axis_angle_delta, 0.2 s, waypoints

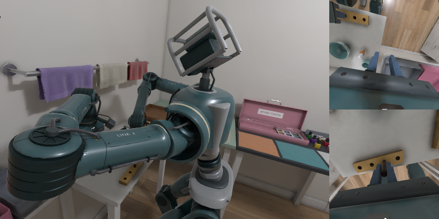R 280 66 59, 0 0 -100, 0 -100 0, 15. L 350 270 206, 1 0 -100, 0 100 0, 30. Base. Camera -52 633 586, 32 -88 -36, -92 -38 10

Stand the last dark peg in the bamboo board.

right position: 0.0 0.0 1.1; rotation: 0.90 -0.29 0.34 0.1; gripper: 0.9
base: 0.0 0.0 0.0
